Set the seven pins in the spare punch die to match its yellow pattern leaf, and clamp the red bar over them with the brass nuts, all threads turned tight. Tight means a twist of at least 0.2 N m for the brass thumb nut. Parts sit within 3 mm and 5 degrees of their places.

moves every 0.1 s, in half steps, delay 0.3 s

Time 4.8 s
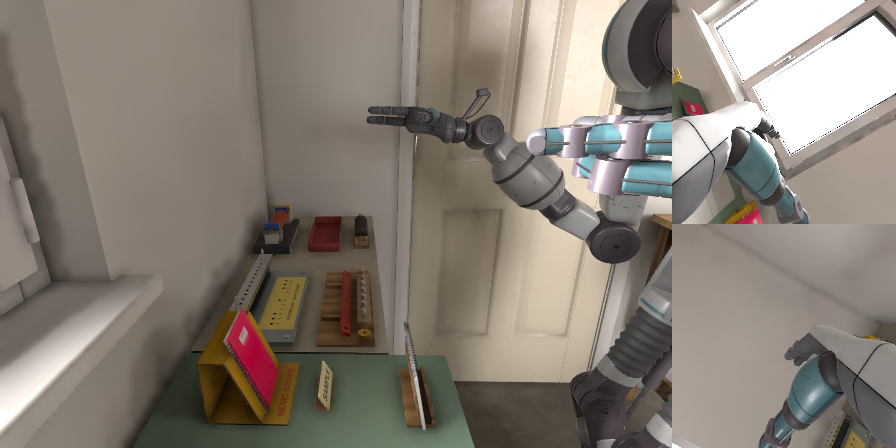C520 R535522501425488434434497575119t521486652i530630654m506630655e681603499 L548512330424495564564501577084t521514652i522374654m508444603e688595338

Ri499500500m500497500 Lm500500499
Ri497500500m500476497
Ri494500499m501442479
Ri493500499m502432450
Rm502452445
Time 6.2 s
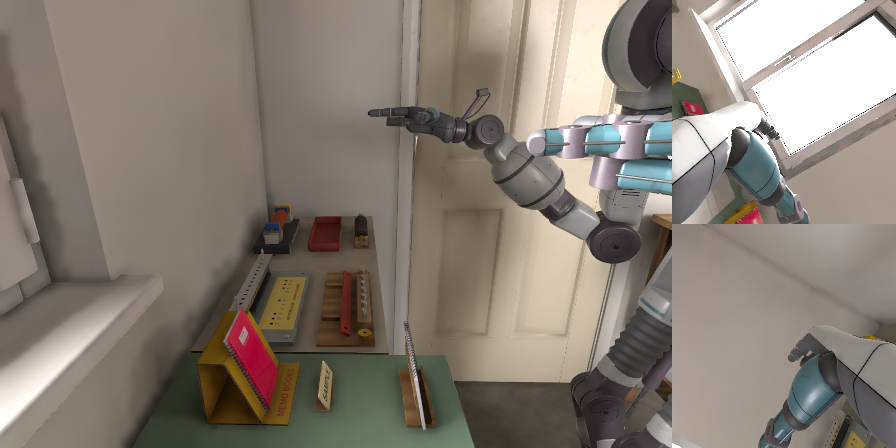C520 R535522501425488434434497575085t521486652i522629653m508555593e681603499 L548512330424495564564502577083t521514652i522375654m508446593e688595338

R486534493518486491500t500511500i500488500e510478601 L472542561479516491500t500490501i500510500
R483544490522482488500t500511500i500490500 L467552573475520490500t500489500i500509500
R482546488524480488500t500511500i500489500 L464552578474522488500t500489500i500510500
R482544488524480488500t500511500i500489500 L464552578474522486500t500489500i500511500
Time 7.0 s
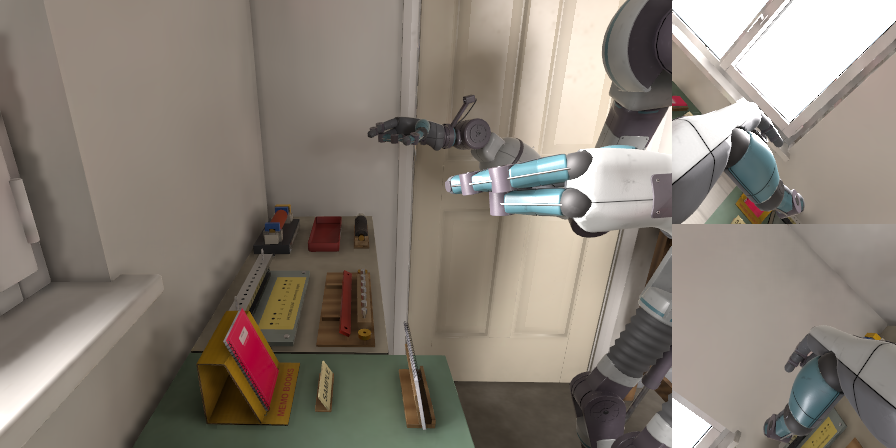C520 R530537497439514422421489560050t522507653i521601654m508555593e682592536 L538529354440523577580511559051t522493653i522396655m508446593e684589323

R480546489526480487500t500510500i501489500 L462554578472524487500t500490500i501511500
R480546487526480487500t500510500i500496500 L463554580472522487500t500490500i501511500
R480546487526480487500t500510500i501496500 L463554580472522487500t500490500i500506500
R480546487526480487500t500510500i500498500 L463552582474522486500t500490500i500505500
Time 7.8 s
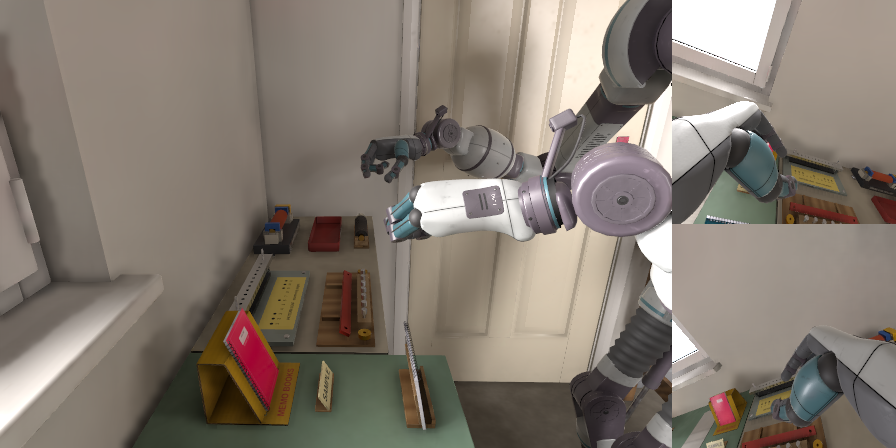C520 R523559491470553421405490530016t521532653i523582655m508554593e665572566 L525555389474562574596511524017t521469654i523418655m508446593e653581311

R481558482526480487500t502517496i503483495m500500497 L465558581474520488500t501491498i501506498m500500498
R482570480522482488500t500501500i500501500m500500499 L468566575477518490500t500500501i500496501m499500501
R486582479516488492500t500502500i500499500 L475580562481514492500i499494501
R490588478511492495500t499493503i498511503m500500502 L485590547488510495500m500500502
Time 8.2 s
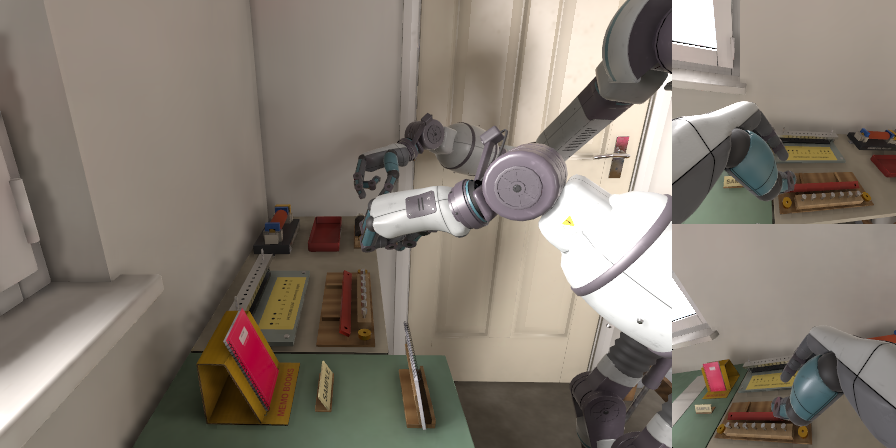C520 R519571488486569429401495514012t522534652i523578654m509554593e653566569 L518568406492577563600506506011t522465653i524423654m509446593e632579316

R494590479506496498500t499496501 L495596534495504497500
R498580484 L497590521498502501500
R501562487 L500572515
R500538492 L500544506
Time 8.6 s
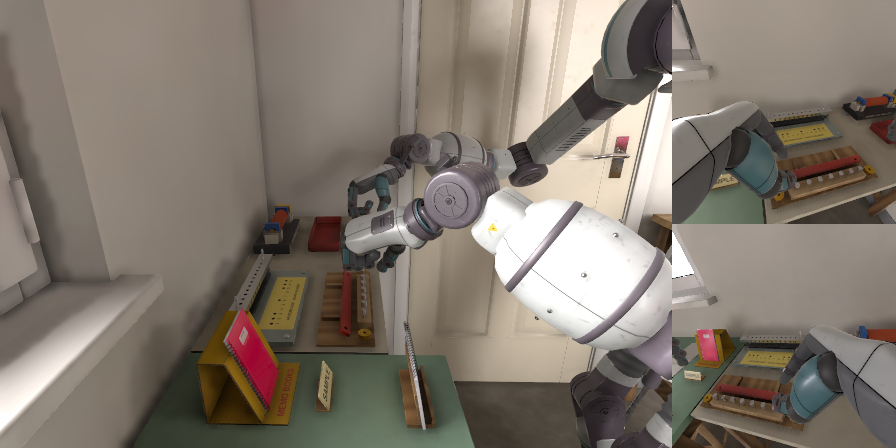C520 R517589484497576436400500505009t522537653i523578654m509554593e648570565 L514587418502585553600500495012t522465654i523419654m508446593e627581324

L501522502500498500500
hold
hold
hold
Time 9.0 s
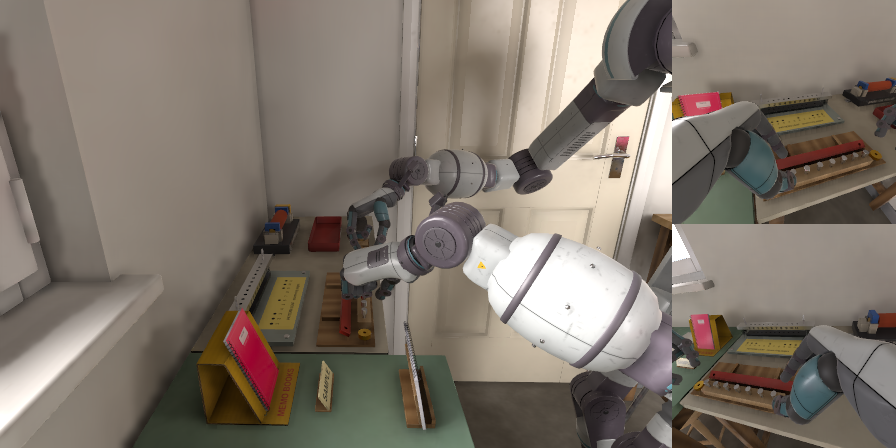C520 R517601482497577436400500505013t521535653i523581655m509554593e650573562 L514600421503585553600500495013t522465654i523419655m509446593e630584326

R492514492 L495516505
R485526481t500501500i500498500 L490532511t500496499
R486534477t500504500i500496500 L491542515i501504500
R488530478t500503500i500496499m500500499 L493536514t500495499i500502500m500500499
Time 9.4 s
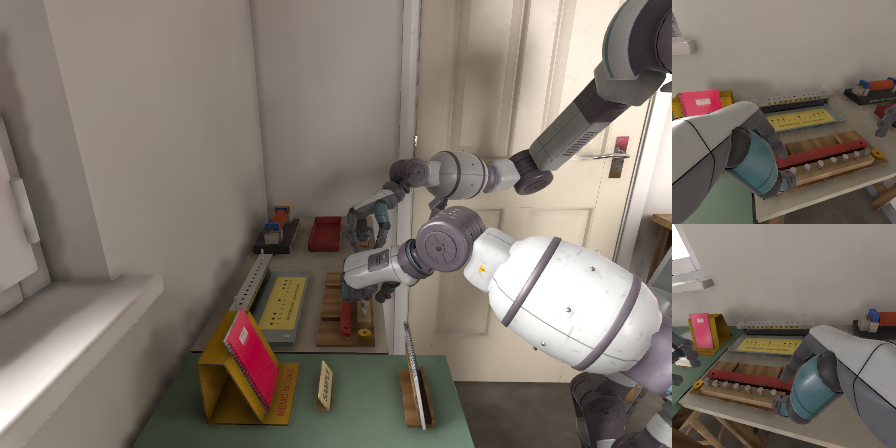C520 R517601482496577436400500505013t521535653i523581655m509554593e649573561 L514601421502585553600500495013t522465654i523419655m509446593e630584327

R495530481t500500501i500498500m499500500 L497532513t499500500i500499500m500500499
R499524482t500502500i500498500 L500526515t500498500i500501500m499500500
R499514490t500504500i500497500 Lt500497500i500504500m500500501
Rt500506500i501495500 Li500504500
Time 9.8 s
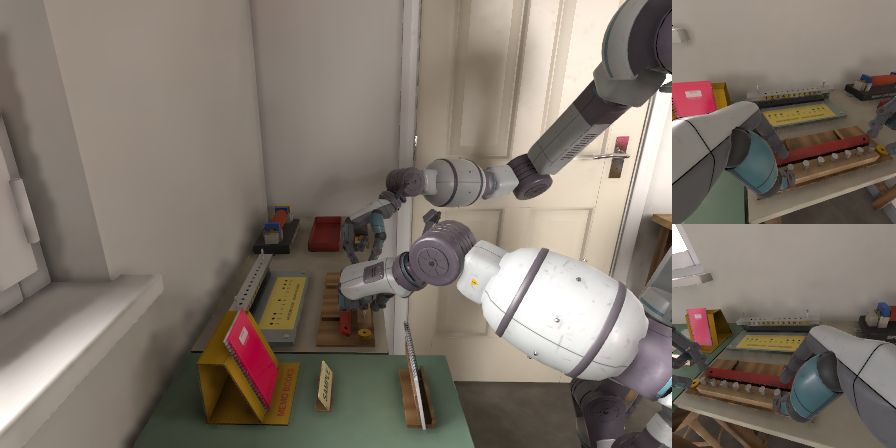C520 R514608477497577436400500505008t521537653i523577655m509554593e647577556 L512609424503585553600500495007t522461653i523421655m509446593e631587331

R500498500i501495500m501500500 L500498500t500497500i500504500
R502498499t500504500i501496500 Lt500497500i501504500
R500496500t500505500i500495500 L502498499
Rt500502499i500498499 Lt500497500i501504500
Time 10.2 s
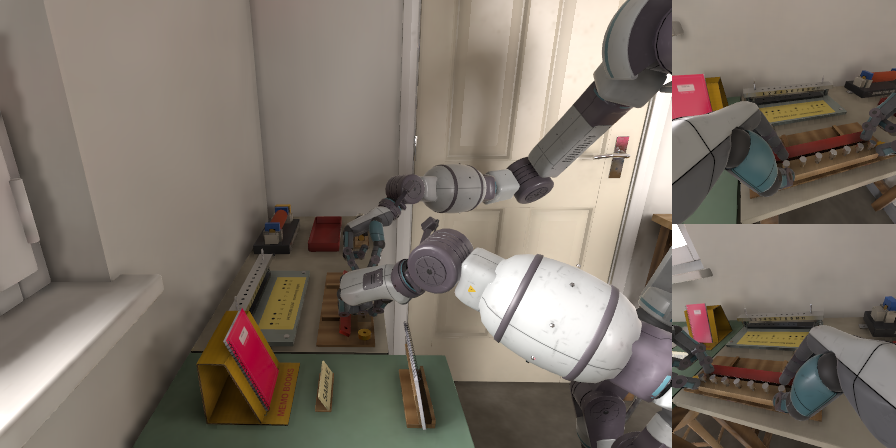C520 R514611475497577436400500505003t521541653i524574655m508554593e647578555 L512611425502585553600500495003t522459653i524424655m509446593e631587332

Rt501506498i501493498m500500498 L500496500t500501500i500501500
R500496500t501511496i502489496m500499496 L500494500t500496499i500505499m500500498
R500478500t501513496i502488496 L500478500t501491497i501509497m500501496
R496460501t501513496i502488496m500500496 L496462499t501488496i502511496
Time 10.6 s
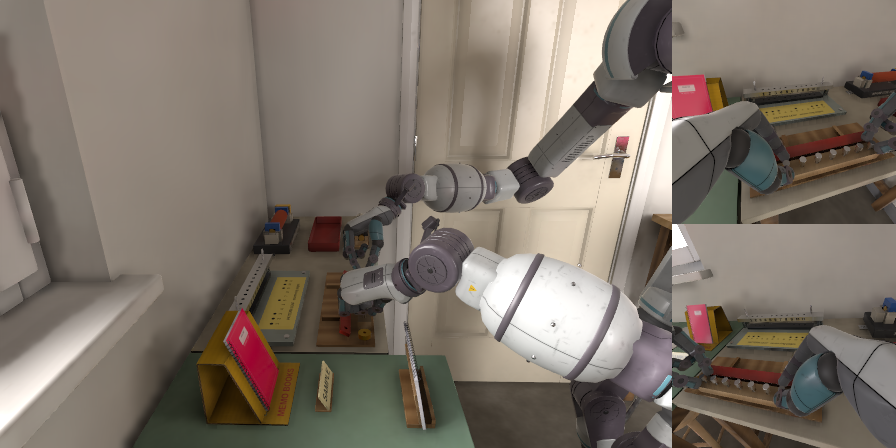C520 R514610475496577436400500505000t521543654i524572655m509554593e647578555 L512611425502585553600500495000t522457653i524427655m509446593e631587332

R478452502m500500496 L475454500m500500496
R453456504m500500496 L453456502t501488497i502511497m500500496
R421466506m500500496 L422466502m500500496
R401476507 L399476502i501511496m500500496
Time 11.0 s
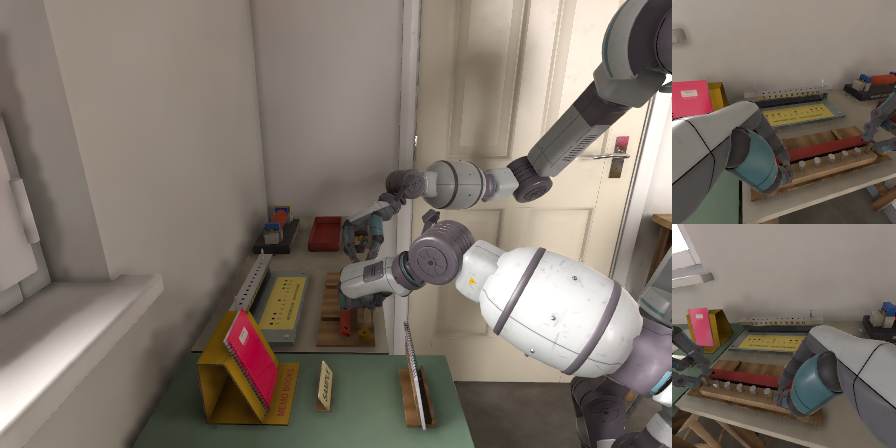C520 R513604475496577436400499505000t521544653i524571655m509554588e645576556 L511605425502585553600500496000t522456652i525429654m509446590e628586332

R392480505t503512497m500500496 L391480502
R390478508 L391478504m500500496
R392476507m500500497 L393476503
R394476507m500501498 L393476503m500500496
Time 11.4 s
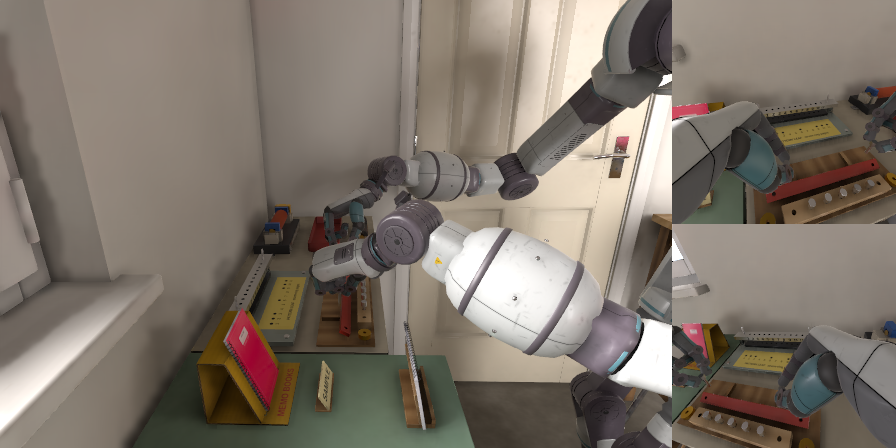C520 R495597476497577436400500505000t520544653i525571655m509554584e627573550 L493598426503585553600500495000t521455653i524429655m509446585e611580338

R399486508 L397484500
R403494507 L403492501
R414504504m500501499 L416502503m500498498
R428508502 L428508502
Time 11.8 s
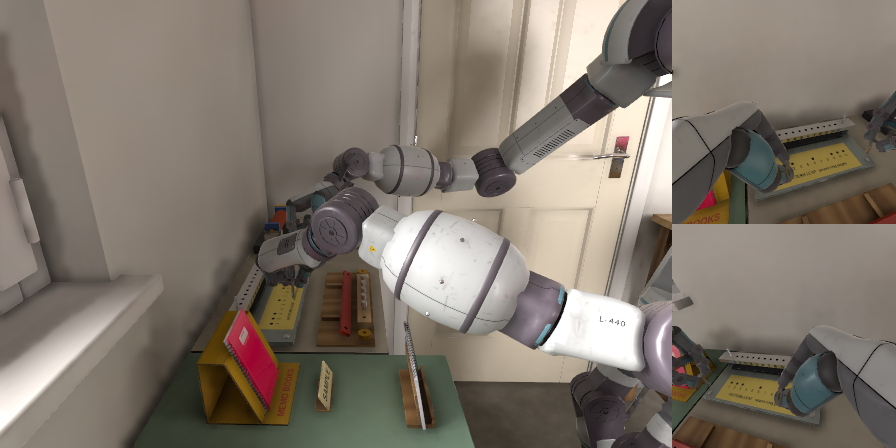C520 R472592478497576436400500504000t521544653i525571655m509554580e607566541 L470593426503585553600499495000t521455653i524429654m509446581e593571347

R443514503 L443514503
R455514503 L455514501
R476510502 L476510502
L492504500
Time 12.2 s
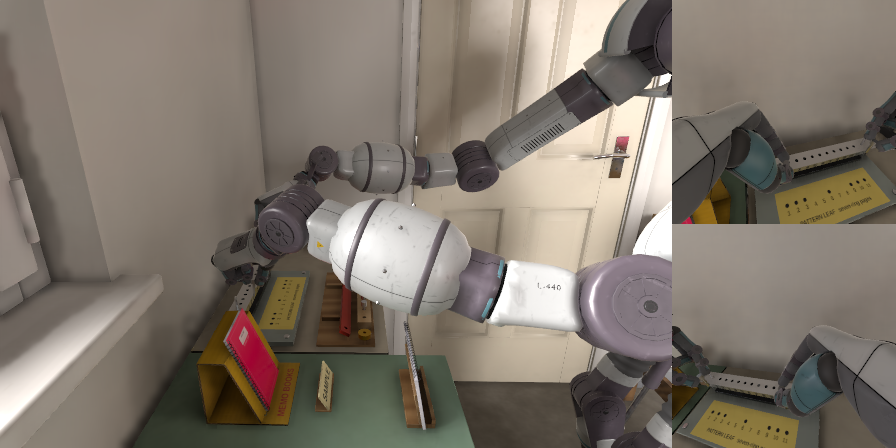C520 R454593479498576435400500504000t521544653i525571655m509556579e594559531 L453594427503585553600499495000t521455653i524429654m509444578e582563356

hold
L502498499
R500500500
hold
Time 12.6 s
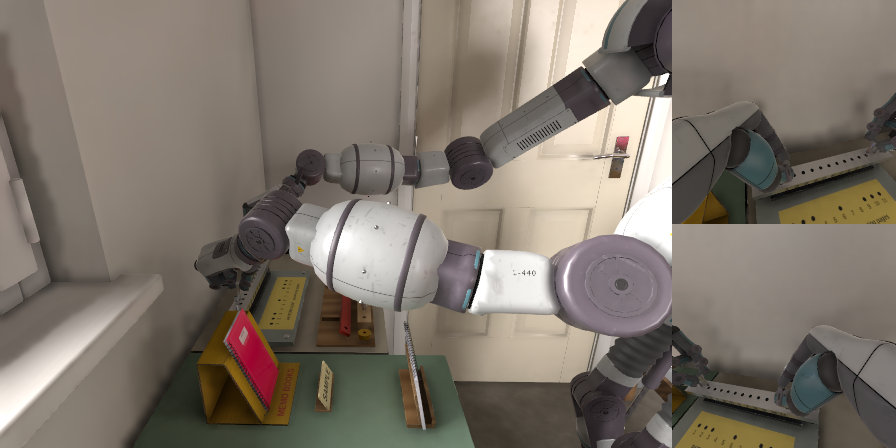C520 R450595479497577436400500505000t521544653i525571655m509556579e591558529 L448596427503585553600500495000t521455653i524429654m509444578e580561358

R498502501 L498502501
R498502501
L500500500
hold
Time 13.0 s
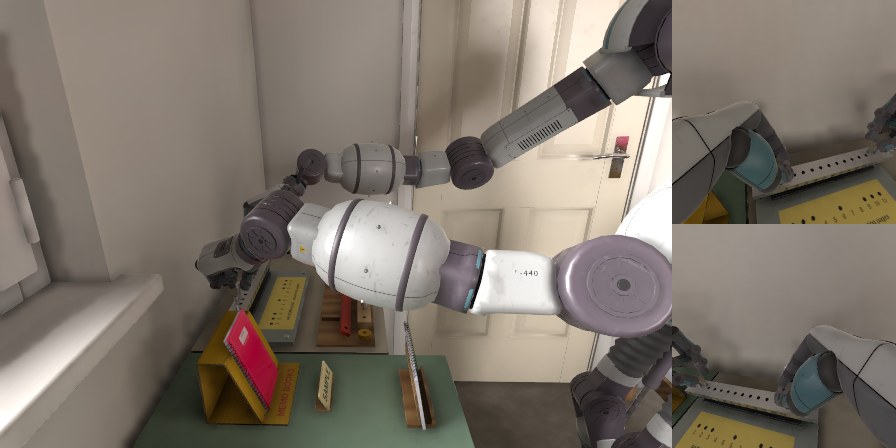C520 R450595479497577436400500505000t521544653i525571655m509556579e591558529 L448596427502585553600500496000t521455653i524429654m509444578e580562358

hold
R502502499 L499502498
R504506499 L503506497
R505508497 L505508497
R503508497 L502508499
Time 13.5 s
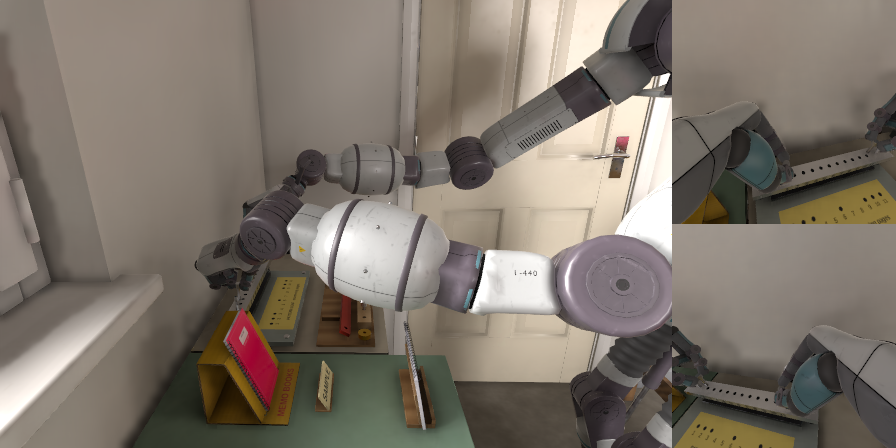C520 R450595479497577436400500505000t521544653i525571655m509556579e591558528 L448596427502585553600500496000t521455653i524429654m509444578e580561358

R502508499 L500506500
R501508502 L500508500
R500510500 L500512500
R498510501 L498510501
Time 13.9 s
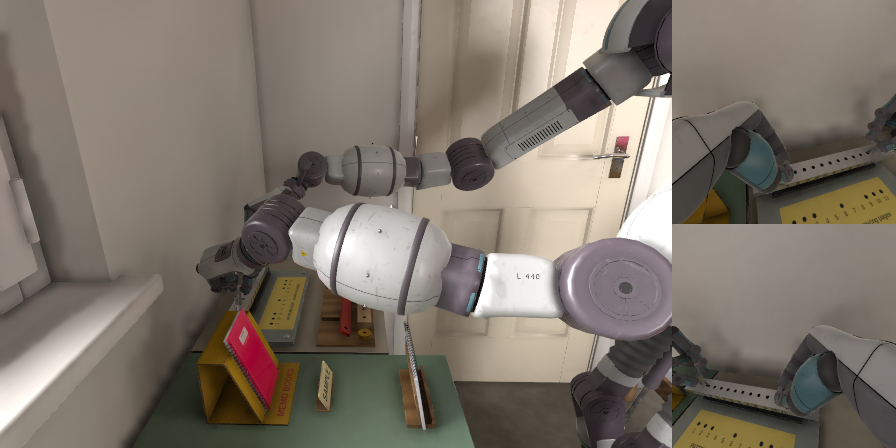C520 R450597479497577436400500505000t521544653i525571655m509556579e592559528 L449598427502585553600500496000t521455653i524429654m509444578e581562358

R498512501 L498510501
R498510501 L500510500t503488497i502511497
R498512501 L500510500
R499512502 L498512499
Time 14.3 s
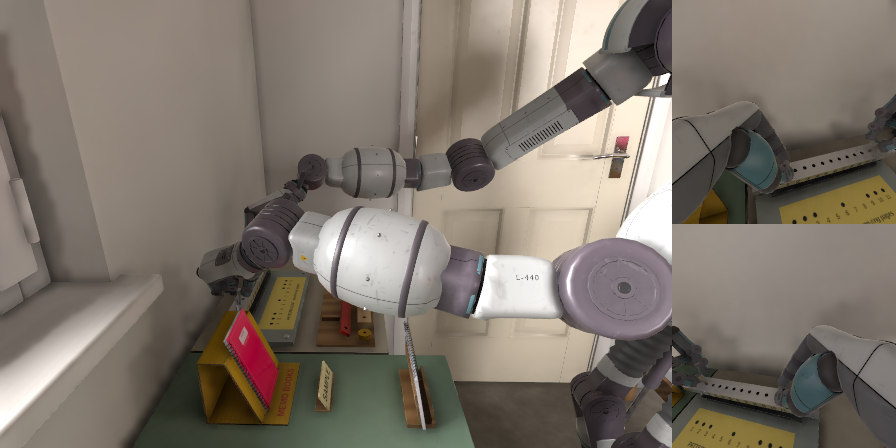C520 R450599479497577436400500505000t521544653i525571655m509556579e592559527 L448600426502585553600500495000t521455653i524429654m509444578e581562359

R498512501 L498512501
R500510500 L500512500
R500508500 L500510500
R500506500
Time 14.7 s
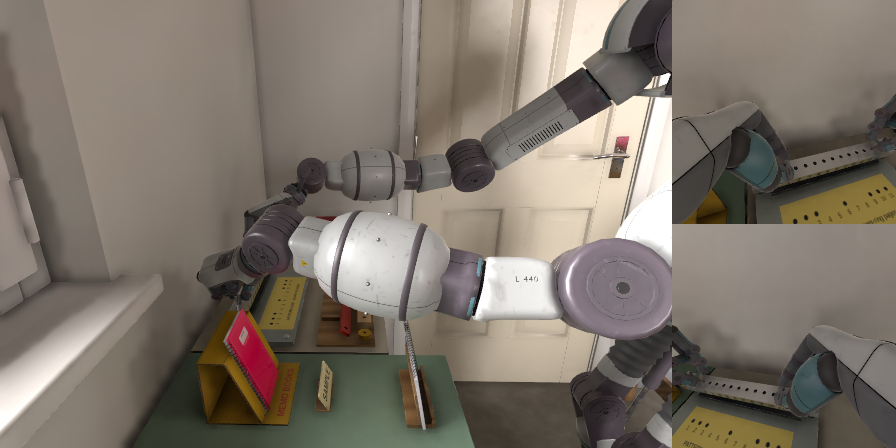C520 R450601479497577436400500505000t521544653i525571655m509556579e591559526 L448602426502585553600500495000t522455653i525428655m509444578e581563359

R500498500 L500500500
R500498500
hold
hold
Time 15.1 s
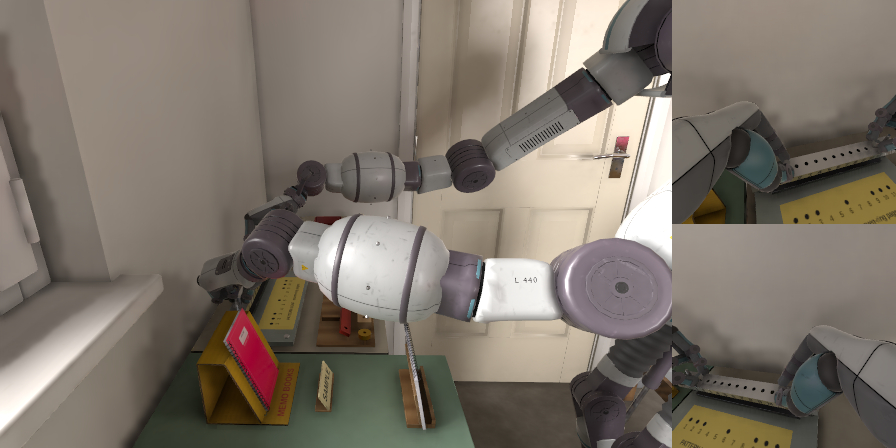C520 R450603479497577436400500505000t521544653i525571655m509556579e591559526 L448604426502585553600500495000t523455653i525428655m509444578e581563359

hold
hold
Rt502509497i501491497 Lt500492497i501509497
Rt501503499i501497499 Lt500497499i500503499
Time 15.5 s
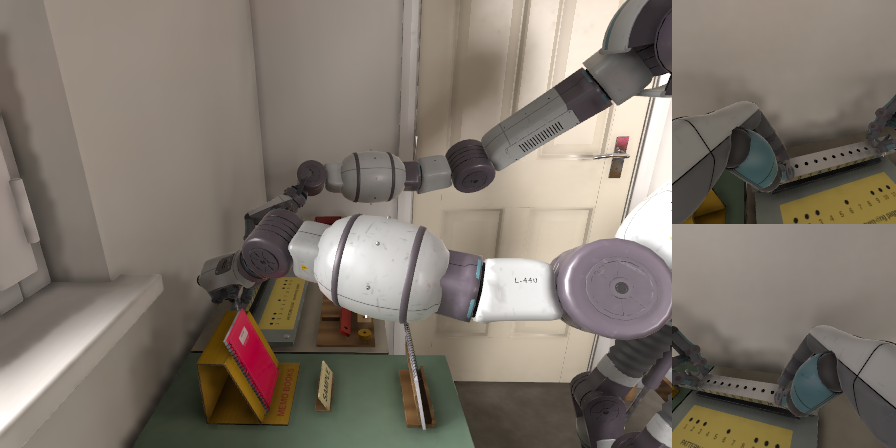C520 R450603479497577436400500505000t521544653i525571655m509556579e591559526 L448604426502585553600500495000t523455653i525428655m509444578e581563359

Rt500499500i500501500 Lt500501500i500499500
hold
Rt500499500i500501500 Lt500501500i500499500
Rt500499500 Lt500501500
Rt500497500i499503500 Lt500503500i500497500
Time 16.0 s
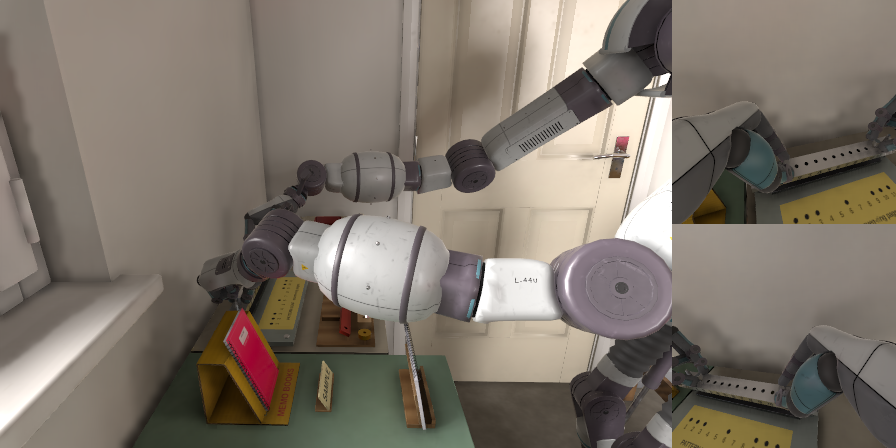C520 R450603479497577436400500505001t521543653i525572655m509556579e591559526 L448603426502585553600500496000t523456653i524426655m509444578e581563359

Rt500496500i499504500 Lt500505500i500496500
Rt500497500m500500502 Lt500505500
Rm500497505 Li500499500m500500502
R498496501m500499509 L500496500t499501500i499500500m500501507
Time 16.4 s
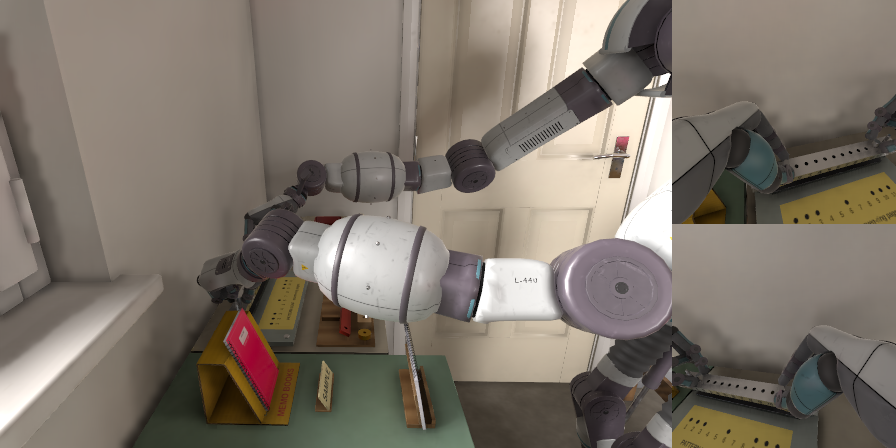C520 R450603479497577436400500505003t521541653i524574655m509556579e591559526 L448604426502585553600500496003t523458653i524424655m509444578e581563359

R499482504t500496500i499504500m500500506 L499480496t499504500i499497499
R507464511m500500504 L504462491m500501506
R532450512m500500503 L530450488m500503506
R563450511 L563450488m500502505
